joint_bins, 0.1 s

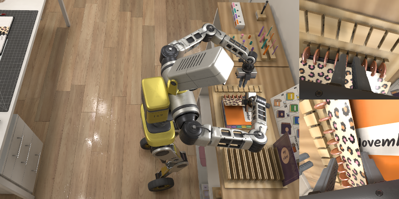R joints 84 19 -105 80 -81 44 67, 501 35 881, 10 49 -87, -17 -85 -50, 44. L joints 86 33 -102 73 -76 69 116, 524 149 893, -5 -25 -97, 98 -19 0, 12. Torso joints 436. Base. Camera -236 -669 2310, 11 50 -86, 98 -19 1

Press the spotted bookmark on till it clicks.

127 129 128 128 128 127 127 101 128 128 128 128 128 128 128 28 128 128 128 128
